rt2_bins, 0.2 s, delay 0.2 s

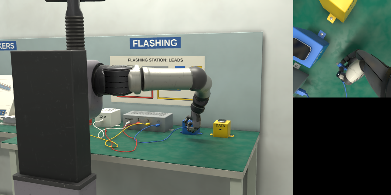R 560 -261 53, 27 81 -52, -15 -50 -86, 0, tips 12 31 89, 16 45 92, 5 36 58, -8 32 49. Base. Camera -1025 -707 452, 92 37 -15, 37 -93 -2

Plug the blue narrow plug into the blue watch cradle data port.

0 125 122 127 100 128 128 255 128 128 128 128 128 128 128 128 128 128 128 128 128 128 128
